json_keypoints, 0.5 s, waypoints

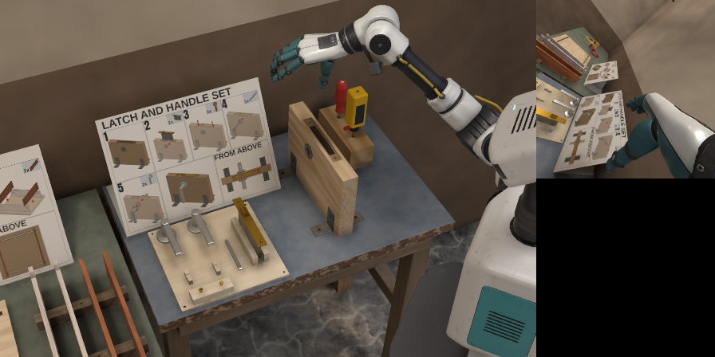R 563 -422 396, 41 2 -91, 74 57 35, 96, tips 15 -12 123, 21 106 124, 4 106 125, -13 107 122, -28 104 102. Base. Camera 5 871 1498, 31 -63 -71, -90 -44 0
{"arm": {"points": [513.2, -424.2, 505.3, 519.7, -455.0, 375.7, 606.1, -389.1, 416.4], "thumb": [15.0, -12.1, 123.1], "index": [21.1, 105.7, 124.2], "middle": [4.0, 106.3, 125.3], "ring": [-12.5, 106.7, 121.6], "little": [-28.1, 104.4, 102.2]}, "base": [0.0, 0.0, 0.000]}

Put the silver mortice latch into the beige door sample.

{"arm": {"points": [606.5, -285.2, 419.2, 592.0, -321.5, 291.8, 666.9, -235.1, 311.5], "thumb": [14.9, -12.0, 123.1]}, "base": [-0.1, -0.1, 0.000]}
